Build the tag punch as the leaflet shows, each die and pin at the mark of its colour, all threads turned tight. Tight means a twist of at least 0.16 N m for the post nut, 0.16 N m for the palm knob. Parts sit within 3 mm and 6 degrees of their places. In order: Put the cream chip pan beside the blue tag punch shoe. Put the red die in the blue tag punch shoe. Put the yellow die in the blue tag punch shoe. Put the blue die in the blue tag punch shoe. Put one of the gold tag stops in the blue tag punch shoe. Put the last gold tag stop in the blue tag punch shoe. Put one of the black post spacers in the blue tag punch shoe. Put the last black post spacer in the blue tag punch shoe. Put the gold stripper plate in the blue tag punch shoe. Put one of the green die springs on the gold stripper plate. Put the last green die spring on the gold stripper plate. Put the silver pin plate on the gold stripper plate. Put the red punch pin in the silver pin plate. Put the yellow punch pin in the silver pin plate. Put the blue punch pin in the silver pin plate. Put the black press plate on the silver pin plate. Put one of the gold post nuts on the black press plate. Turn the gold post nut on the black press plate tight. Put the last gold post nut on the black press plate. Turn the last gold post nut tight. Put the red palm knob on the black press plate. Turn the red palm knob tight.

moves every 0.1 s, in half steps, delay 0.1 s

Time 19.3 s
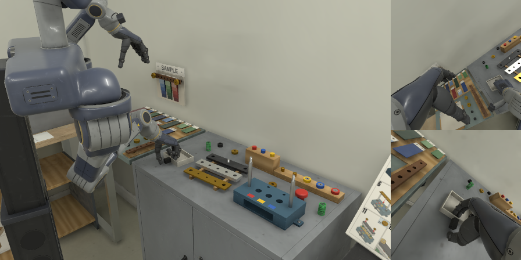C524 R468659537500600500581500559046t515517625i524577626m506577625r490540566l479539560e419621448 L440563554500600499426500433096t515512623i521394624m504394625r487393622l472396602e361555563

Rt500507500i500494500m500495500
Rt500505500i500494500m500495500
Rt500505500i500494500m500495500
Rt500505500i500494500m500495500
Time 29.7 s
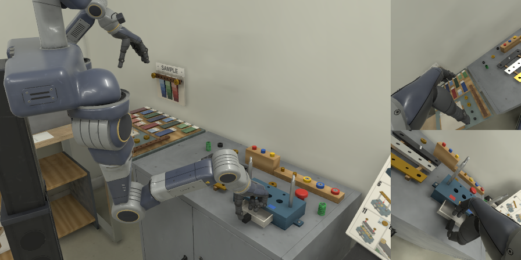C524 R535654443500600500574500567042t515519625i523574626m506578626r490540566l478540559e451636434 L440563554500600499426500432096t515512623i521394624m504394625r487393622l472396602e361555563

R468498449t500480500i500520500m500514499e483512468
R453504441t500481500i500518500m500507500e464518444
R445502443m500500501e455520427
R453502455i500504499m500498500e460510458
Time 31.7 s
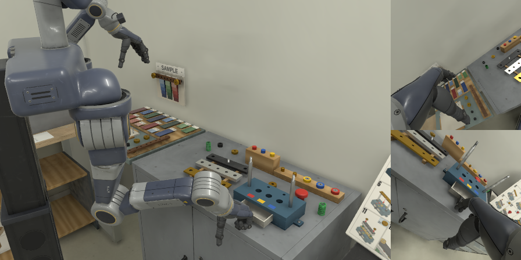C524 R522660428500600500573500568085t515497625i524596625m506597625r490540566l478540559e439637431 L440563554500600499426500433096t515512623i521394624m504394625r487393622l472396602e361555563

R507500505
R507500505
R507500505
R509498504
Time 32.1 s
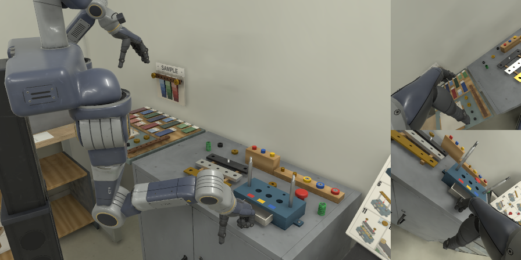C524 R524660430500600500573500568085t515497625i524596625m506597625r490540566l478540559e439637429 L440563554500600499426500433096t515512623i521394624m504394625r487393622l472396602e361555563

R507498505
R507500505
R507500505
R507500505
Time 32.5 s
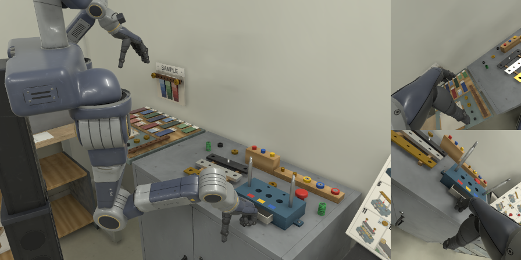C524 R526660432500600500573500568085t515497625i524596625m506597625r490540566l478540559e441638427 L440563554500600499426500433096t515512623i521394624m504394625r487393622l472396602e361555563

R507500505e502504487
R507500505e504504486
R507498505e504504491
R507498505e505502493
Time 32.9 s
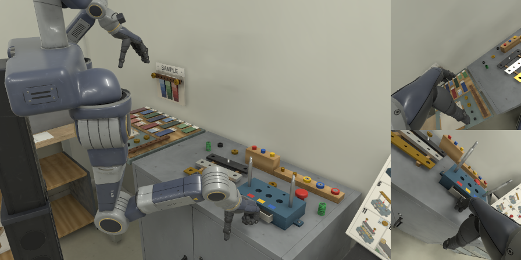C524 R528660433500600500573500568085t515497625i524596625m506597625r490540566l478540559e442639425 L440563554500600499426500433096t515512623i521394624m504394625r487393622l472396602e361555563

R507500505e504502495
R507500505e505502497
R506500503e505502497
hold
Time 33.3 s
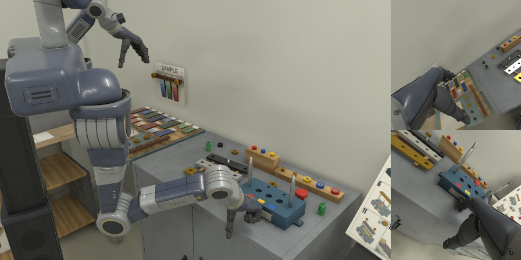C524 R529660435500600500573500568085t515497625i524596625m506597625r490540566l478540559e443639424 L440563554500600499426500433096t515512623i521394624m504394625r487393622l472396602e361555563

hold
hold
R494496494
R491490491
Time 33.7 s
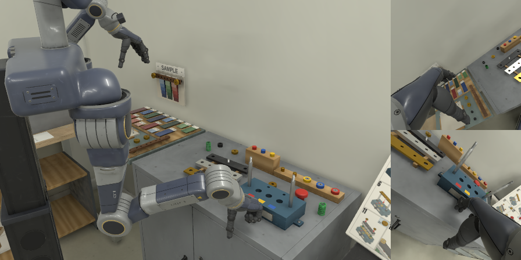C524 R530660435500600500573500568085t515497625i524596625m506597625r490540566l478540559e443639423 L440563554500600499426500433096t515512623i521394624m504394625r487393622l472396602e361555563

R494476492
R496460497
R502442504
R507426510
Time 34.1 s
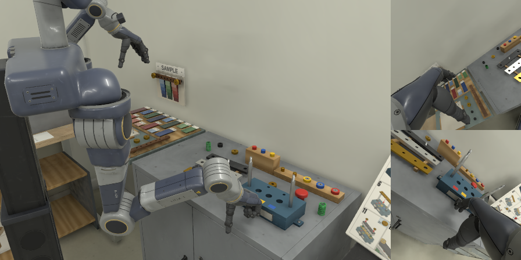C524 R529654434500600500573500568085t515497625i524596625m506597625r490540566l478540559e445639424 L440563554500600499426500432096t515512623i521394624m504394625r487393622l472396602e361555563

R515418515
R517416520
R519414519e575452569
R519414519e573448561
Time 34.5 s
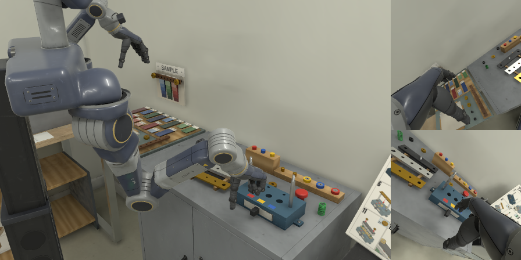C524 R532635439500600500573500568085t515497625i524596625m506597625r490540566l478540559e459633439 L440564554500600499426500432096t515512623i521394624m504394625r487393622l472396602e361555563

R518416522e568448548
R520420521e557434556
R517434520e538426564
R514452518e521436552
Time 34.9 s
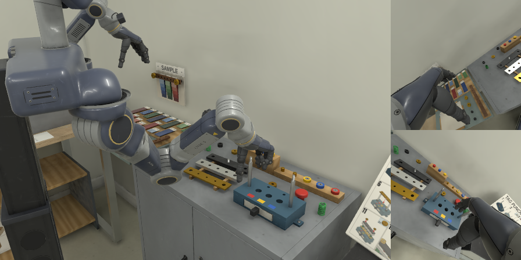C524 R537617444500600500573500568085t515497625i524596625m506597625r490540566l478540559e474620452 L440563554500600499426500433096t515512623i521394624m504394625r487393622l472396602e360555563

R507474510e509464529
hold
hold
hold
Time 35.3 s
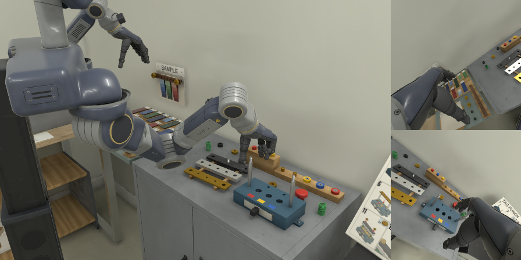C524 R538612446500600500573500568085t515497625i524596625m506597625r490540566l478540559e477611459 L440564554500600499426500433096t515512623i521394624m504394625r487393622l472396602e360555562

hold
hold
Le507504505
Le524514515
Le538528525
